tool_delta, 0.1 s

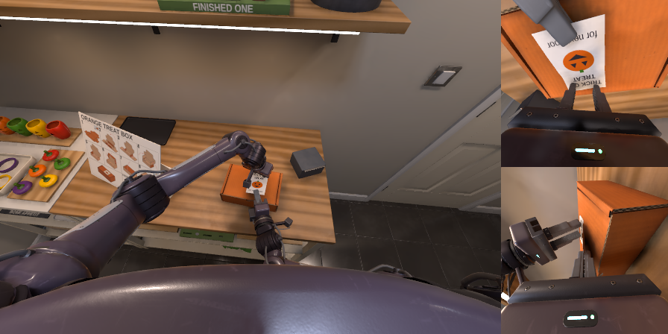R 23 681 331, -17 24 96, 3 97 -24, 0. L 41 683 430, 15 95 27, -88 0 47, 32. Base. Head 0 56. Camera 772, 0 83 56, 100 0 0

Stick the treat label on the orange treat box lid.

R500501500500500499513 L502500505500500500501 B500500500 E500500
